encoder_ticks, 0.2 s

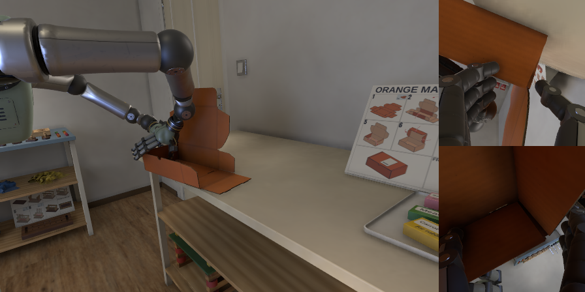R joints 91 14 -110 82 -44 37 -12, 479 93 51, -39 54 -75, -91 -10 40, 126, tips 0 -77 144, 23 74 147, 0 74 147, -23 74 146. L joints 81 52 -119 83 7 53 -6, 578 136 78, 3 -96 -28, 95 12 -30, 52, tips 0 41 145, 23 -25 145, 0 -28 147, -23 -29 147. Torso joints 703. Base. Camera 127 -892 326, 54 81 -24, 82 -57 -7
3078,2212,795,2977,1546,2469,1916,126,0,-77,144,23,74,147,0,74,147,-23,74,146,2975,2636,695,2987,2130,2646,1981,52,0,41,145,23,-25,145,0,-28,147,-23,-29,147,703,0,0,2048

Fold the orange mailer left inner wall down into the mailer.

3058,2205,792,2947,1555,2501,1898,119,0,-72,147,23,74,146,0,74,147,-23,75,146,2968,2634,700,2988,2135,2637,1983,33,0,29,145,23,-22,146,0,-20,147,-23,-20,147,703,0,0,2048
